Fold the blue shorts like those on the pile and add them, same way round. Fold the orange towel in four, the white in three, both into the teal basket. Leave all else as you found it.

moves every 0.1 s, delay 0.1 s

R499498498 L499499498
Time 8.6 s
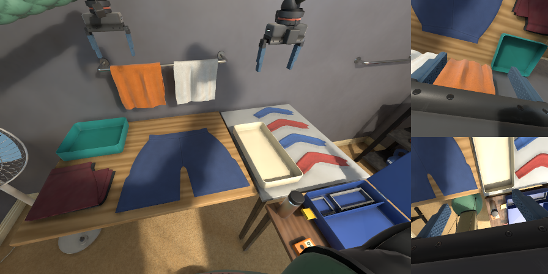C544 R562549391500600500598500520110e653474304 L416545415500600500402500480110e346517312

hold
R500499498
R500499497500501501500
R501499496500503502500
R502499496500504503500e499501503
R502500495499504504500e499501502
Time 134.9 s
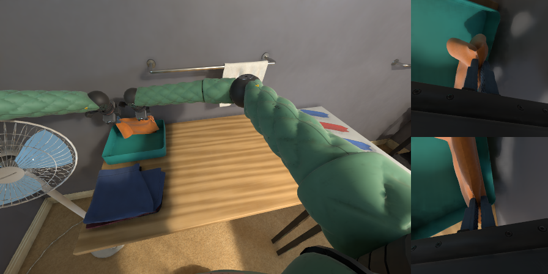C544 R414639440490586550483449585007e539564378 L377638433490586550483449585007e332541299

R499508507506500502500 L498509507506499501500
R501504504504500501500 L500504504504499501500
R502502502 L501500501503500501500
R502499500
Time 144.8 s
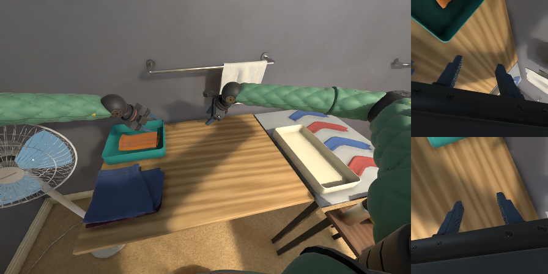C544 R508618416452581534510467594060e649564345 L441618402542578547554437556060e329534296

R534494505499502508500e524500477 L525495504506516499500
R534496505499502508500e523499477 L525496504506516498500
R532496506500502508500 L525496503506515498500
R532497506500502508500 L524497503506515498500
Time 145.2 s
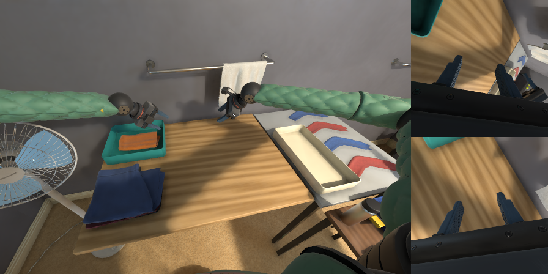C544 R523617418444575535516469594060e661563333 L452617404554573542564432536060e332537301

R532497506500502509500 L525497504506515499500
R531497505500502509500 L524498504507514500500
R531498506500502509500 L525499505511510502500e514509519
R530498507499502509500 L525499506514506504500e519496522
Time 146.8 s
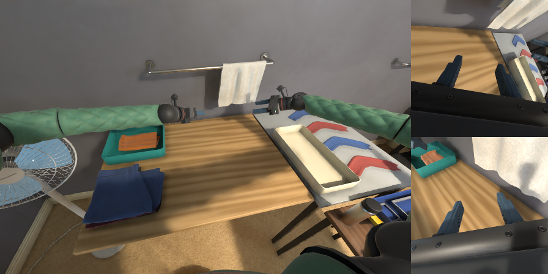C544 R574619442417538542540487591060e676572308 L495619426559544567580460456060e355570325

R522501520500502509500e490528507 L521503520515503504500e525555507
R523502521500503509500e488536507 L522503521516504504500e530556506
R522504521500503509500e485539508 L522503521516504505500e532554504
R522503521500502508500e482540510 L521503521516503505500e534552503
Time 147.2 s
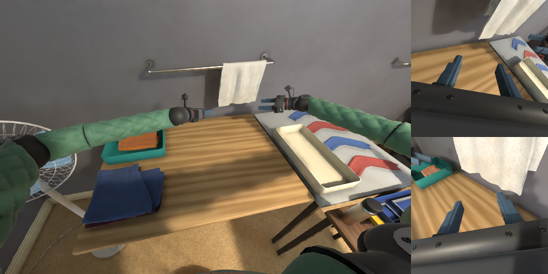C544 R584620451414526544544493589060e673584308 L505621436561532573579478443060e366593327

R519504520500502508500e481538512 L520503520515503504500e535550501
R517503519500502508500e480536513 L518504519514504504500e537550499
R513501515500502506500e480532512 L514503516511503503500e533541498
R510501511500502504500e481528511 L510502512508502502500e528530499
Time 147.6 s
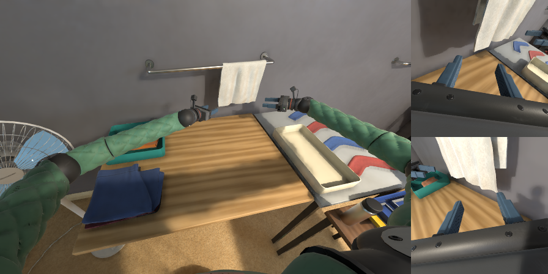C544 R592622460413517546547499588060e667597310 L513623445563522575577495436060e378612325

R506500507500501503500e483523510 L507500507506501501500
R503499504500501502500e486517509 L504499503504500501500
R501498501 L501499501502500500500
L500498499
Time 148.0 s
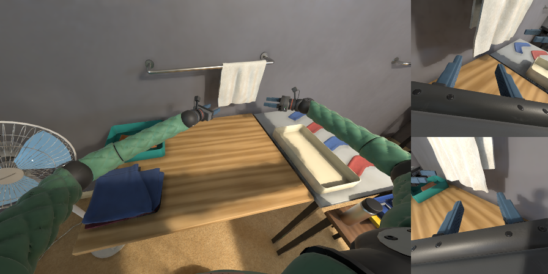C544 R594623462413514547548501588060e664602311 L515624447564518575576500435060e383617325

hold
hold
R500498499
hold
R499498499
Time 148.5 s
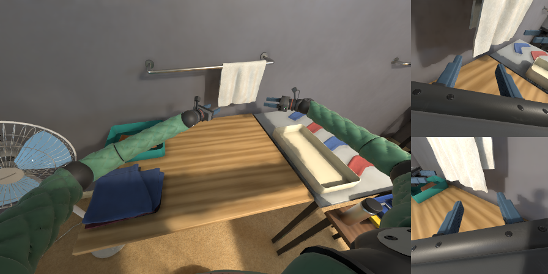C544 R595623463413514547548501588060e664602311 L515624447564518575576500435060e383618325

R497497499 L498499498
L497499498
L498498499
R500498498
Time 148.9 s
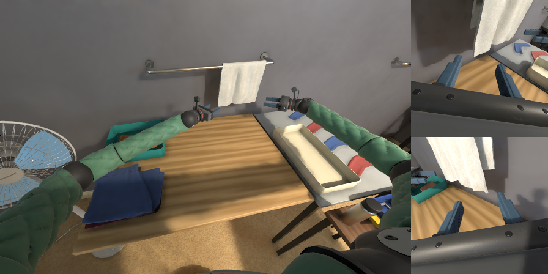C544 R594623463413514547548501588060e664602312 L515624447564518575576500435060e382618325

hold
R499498499 L500499499
R496498500 L501499501500501500500e508500505
R493499503501499500500e484516512 L503499504500502500500e511498507
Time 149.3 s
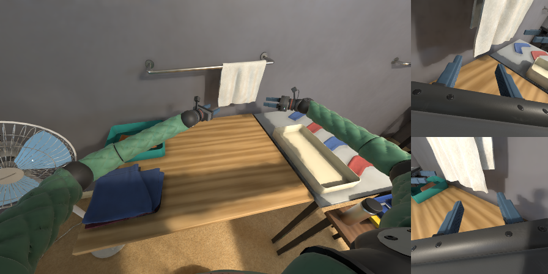C544 R593623463413514547548501588060e664602312 L515624448564518575576500435060e383618325

R489500506e478522515 L506500508501503500500e513493511
R485501508500498500500e474524518 L510501512501505500500e515487516
R483501509500498500500e474522519 L512502513500505500500e516482519
R483501509 L512502513500504500500e517480519
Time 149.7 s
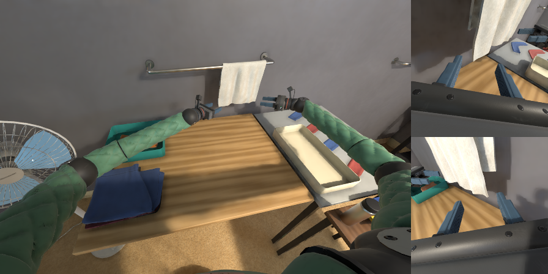C544 R588624467412514545545500589060e657610316 L520625453569517571572500430060e387614329

R482500508501499500500 L512500513500503500500e521487516
R482500507 L512501512
R482500507 L513502511
R485499506 L511500509
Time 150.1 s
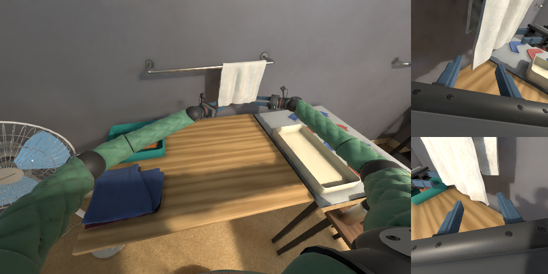C544 R580626471411513544544500590060e651613321 L525627459571517569570500428060e394612333

R488499503 L508500506
R492499501 L505499503
L502499500
hold
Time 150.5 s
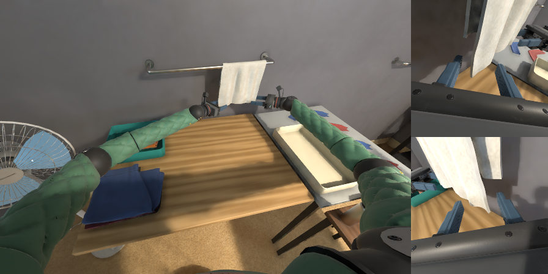C544 R577626472411513544544500590060e649614322 L528627462570517569570500428060e398611335

hold
hold
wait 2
L500499497
hold
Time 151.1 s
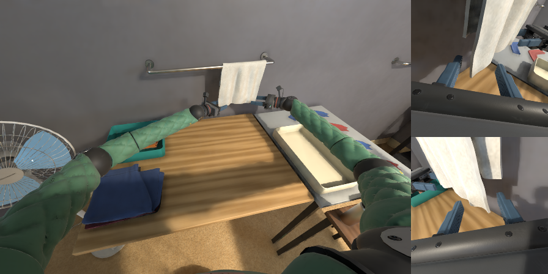C544 R577626472411513544545500590060e649614322 L528627461570518569570500428060e398611335

hold
R499498498500500500494 L500498498500500500494
hold
R500498499500500500494 L500498498500500500494
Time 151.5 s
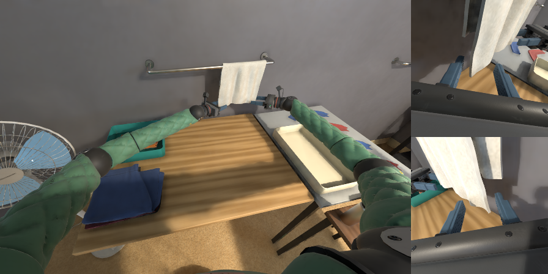C544 R577626472411513544545500590054e649614322 L528627461570518569570500428054e398611335

hold
R499497499500500500494 L500498498500500500494
hold
R499498498500500500494 L500498498500500500494
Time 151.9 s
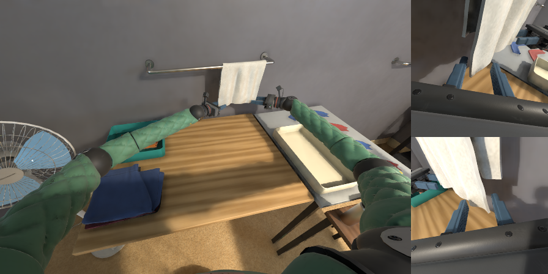C544 R577626472411513544544500590042e649614323 L528627461570518569570500429042e398611335

hold
R500498498500500500494 L500499498501500499494
hold
R500498499500500500494 L500499498500500500494
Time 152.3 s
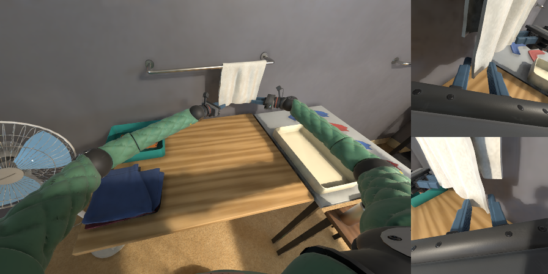C544 R577626472411513544544500590030e649614322 L528628461570517569570500429030e398612334

hold
R499497499501500500494 L500498498500500500494
hold
R499498498500501499494 L500498498500500500494
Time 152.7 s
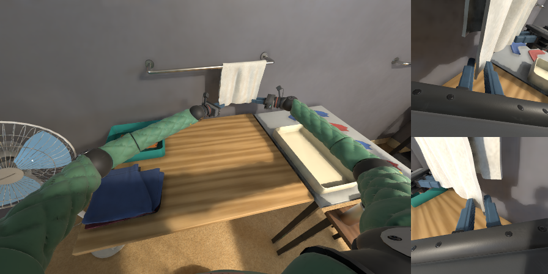C544 R577626472411513544544500590018e649614323 L528628461570517569570500429018e398612335

hold
R500498498500500500496 L500498498500500500496
hold
R499498499500500500497 L499498498500500500497
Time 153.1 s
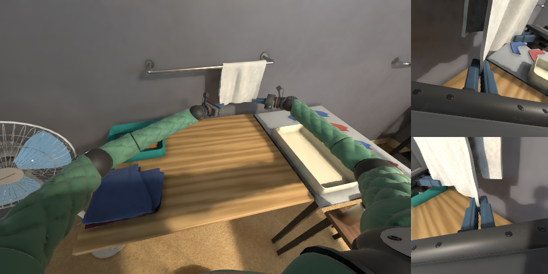C544 R577626472411514544545500589006e650614322 L528627462570517569570500429006e398612335

hold
hold
hold
hold
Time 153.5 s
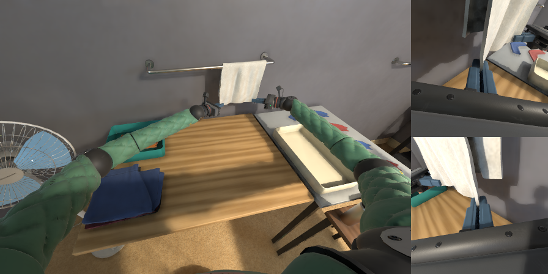C544 R577626472412514544545500589003e650614322 L528628461570518569570500429003e398612335

L500499498500500500504
hold
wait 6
R500497496499500500500 L500497496499500499500
R501496494498500499500 L501497493498500499500
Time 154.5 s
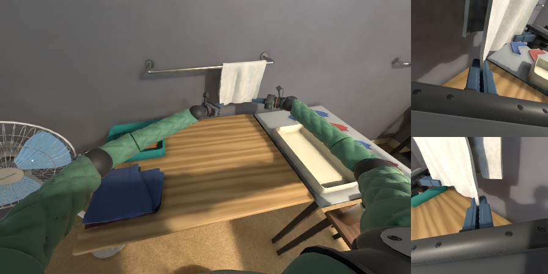C544 R577626472411514544545500589003e650614322 L528627461570518569570500429003e398612334

R502495489495500499500 L502495489495499499500
R502494485492500498500 L502494485493498498500
R504491480490500497500 L503492480490498498500
R505489477488501497500e517477496 L503489476488497498500
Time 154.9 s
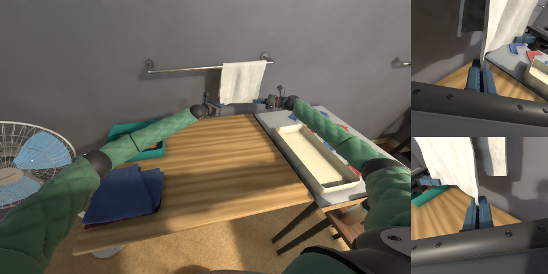C544 R578625467412520543545507589003e657608318 L529626457569522569572493431003e396614332

R506487474486501497500e519472494 L503486474486496497500
R506485472484501497500 L504485473485496496500
R506483472483500496500 L505483473484497497500
R506484474484500496500 L504482474484497497500
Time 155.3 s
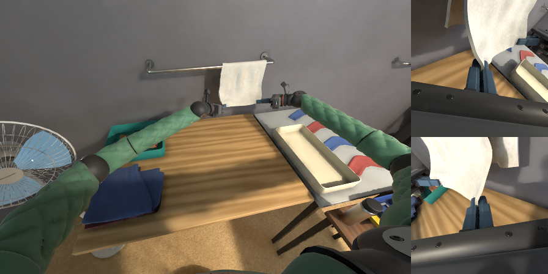C544 R580619456414533539548525584003e667593313 L530620446567534567575475438003e395616331

R505482475484500496500 L504481475484497497500
R504481476484500496500 L504480476484498497500
R505477476484500496500 L504477476484499497500e502485509
R505475476484500497500 L503475477484499496500e502483510
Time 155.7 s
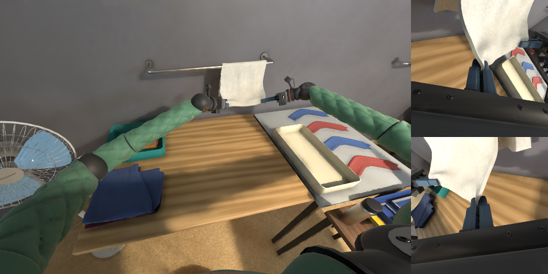C544 R583612446417547530550542576003e673581309 L532612435566547559575458450003e394612333

R504473477484500497500 L503473477484500496500e504484510
R504471478484500497500 L503471477484501497500
R504469478483499496500 L503469477484501497500
R503468478484499497500 L503469479484500497500
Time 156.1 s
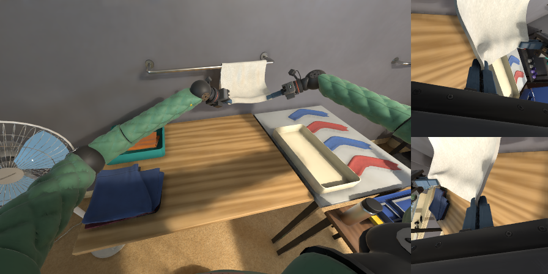C544 R585601436419556517553556563003e675573308 L534600426568556547573443462003e393605336

R504466479484500497500e496489511 L503466479483500496500
R504465480483500496500 L503466479483500496500
R503465481484499496500 L503467480484500497500
R502465481484499497500 L502466482485500497500
